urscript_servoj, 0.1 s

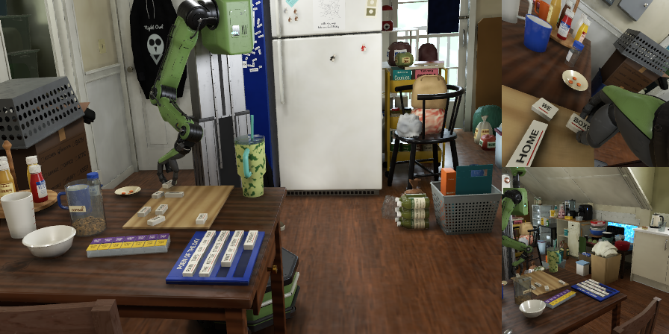R joints -19 23 92 -104 147, 179 -387 42, 0 -4 -100, -82 -58 3, 21, tips 15 29 124, 23 66 126, 6 65 125, -10 40 60. Torso joints 857. Base. Camera 2048 -1090 653, -83 48 -28, 51 86 -7
servoj([-0.3394, 0.3948, 1.6102, -1.8180, 2.5636])
rq_move(198)
set_thumb([0.015, 0.029, 0.124])
set_index([0.023, 0.066, 0.126])
set_middle([0.006, 0.065, 0.125])
set_ring([-0.010, 0.040, 0.060])
set_torso([0.857])
set_base([0.000, 0.000, 0.0000])

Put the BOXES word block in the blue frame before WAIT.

servoj([-0.3754, 0.4168, 1.7347, -1.9032, 2.5862])
rq_move(238)
set_thumb([0.016, 0.042, 0.121])
set_index([0.023, 0.061, 0.124])
set_middle([0.006, 0.058, 0.123])
set_ring([-0.010, 0.041, 0.057])
set_base([0.000, 0.000, 0.0001])
